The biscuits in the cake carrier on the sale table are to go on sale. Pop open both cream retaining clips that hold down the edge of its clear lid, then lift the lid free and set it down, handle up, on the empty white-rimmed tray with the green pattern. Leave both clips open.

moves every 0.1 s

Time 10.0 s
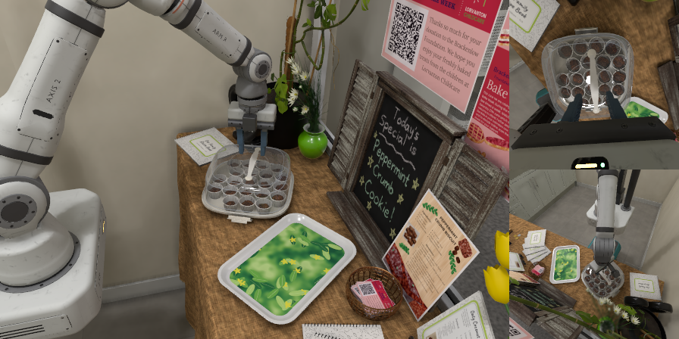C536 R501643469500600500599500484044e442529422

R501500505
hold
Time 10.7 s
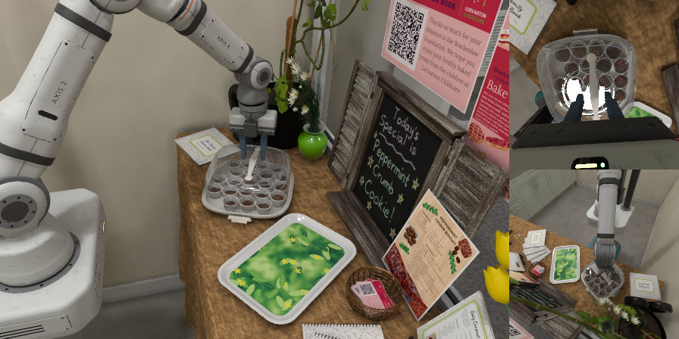C536 R501649471500600500599500483034e444532425

R500510500
hold
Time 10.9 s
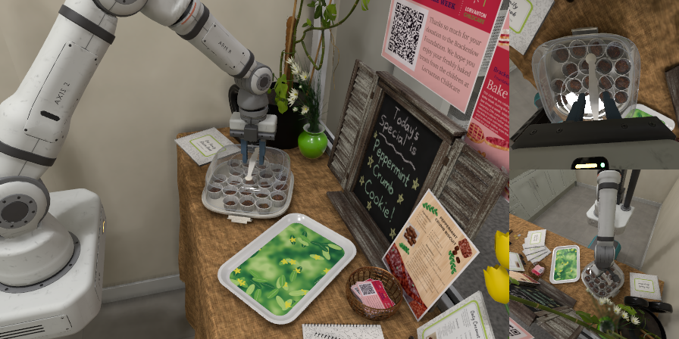C536 R501652470500600500599500483032e445534425

hold
R499499500500500500480
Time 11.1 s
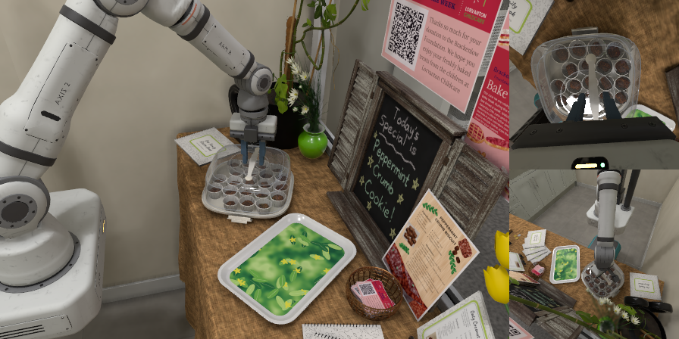C536 R501652471500600500599500483032e446534426

hold
R500500500
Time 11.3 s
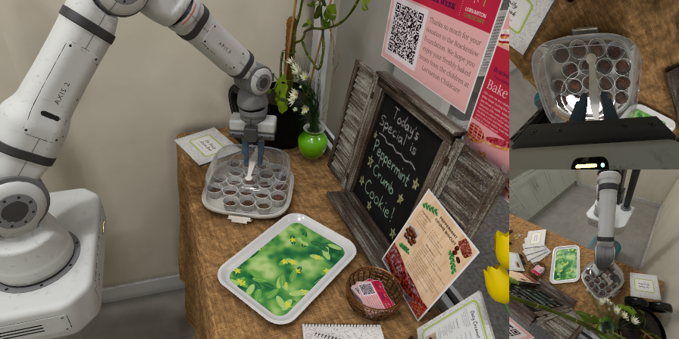C536 R501652471500600500599500483021e445534426

hold
hold
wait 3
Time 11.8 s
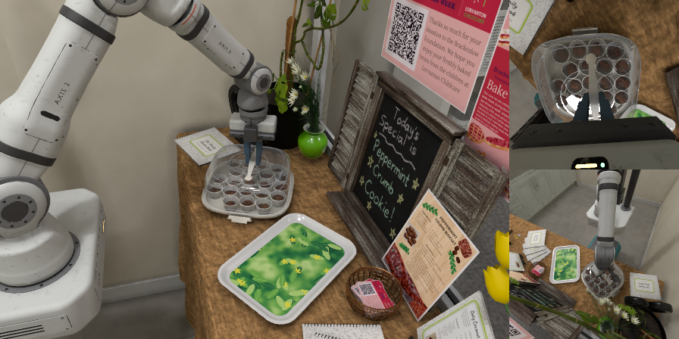C536 R501652471500600500599500483017e445534426

R500493500500500500504
R500484499
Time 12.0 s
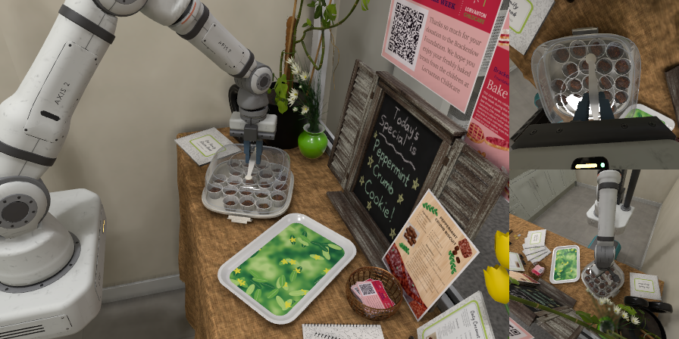C536 R501650471500600500599500483017e445533425

R501469498
R502461493500501500500
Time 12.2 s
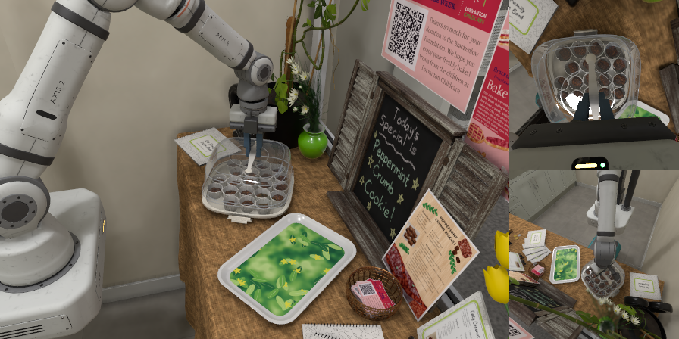C536 R501643470500600500599500483017e443531424

R507465477500506500500
R513477460500510500500
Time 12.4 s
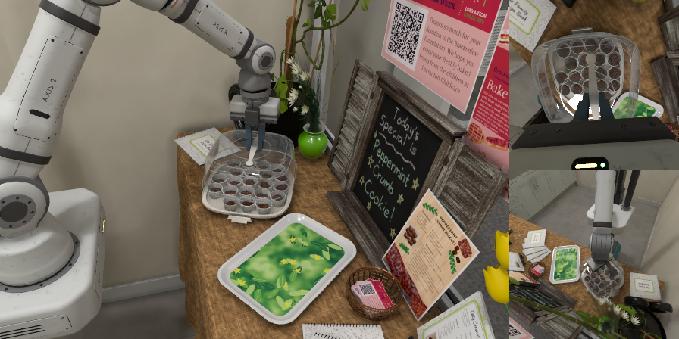C536 R503637464500600500598500478017e441528420

R517490448500513500500
R518498444500513500500
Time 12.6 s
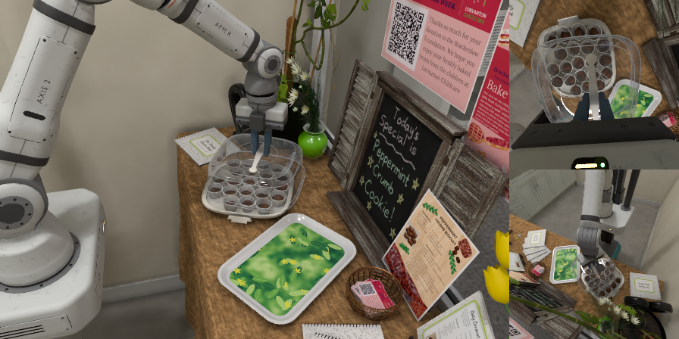C536 R506635456500600500596500472017e440526414

R518502443500514500500
R518503443500514500500
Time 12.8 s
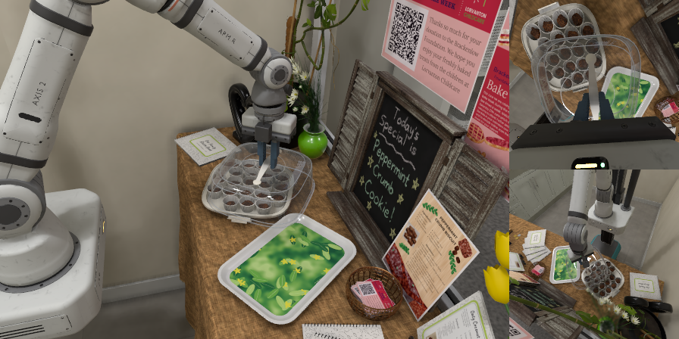C536 R511636442500600501592500460017e441525409

R518502444499514500500
R518502444499513500500
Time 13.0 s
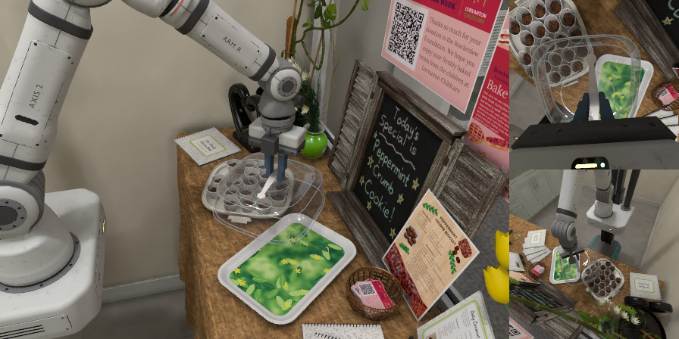C536 R514637430500600500587500451017e443525404

R518502444500513500500
R518504444500514500500
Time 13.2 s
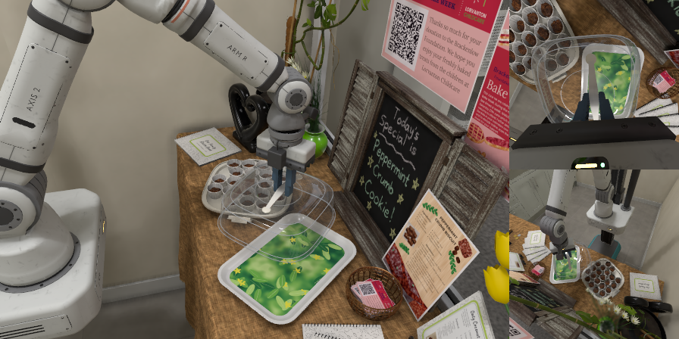C536 R518637419500600501582501443017e445525400

R516510449499513500500
R514519456499511500500
